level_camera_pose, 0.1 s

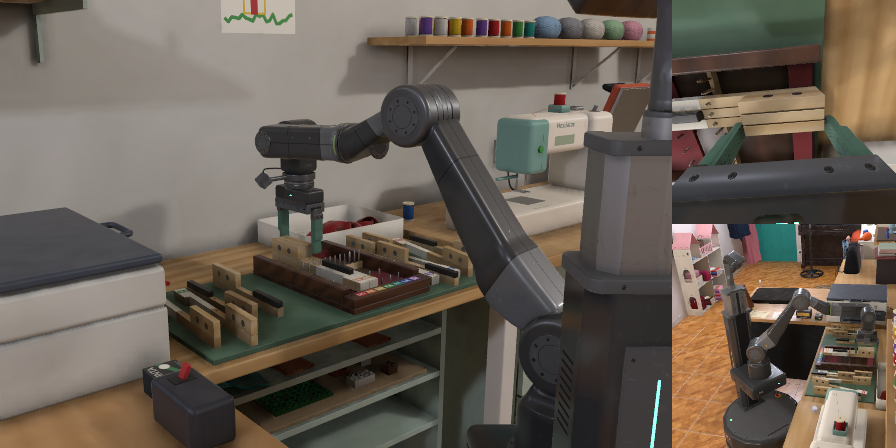R -77 394 1452, 0 100 0, -65 0 76, 99. Base. Camera 469, 0 24 97, 100 0 0
R481599613500600500435500576099 B500500500

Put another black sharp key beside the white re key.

R480593612501600500434500576104
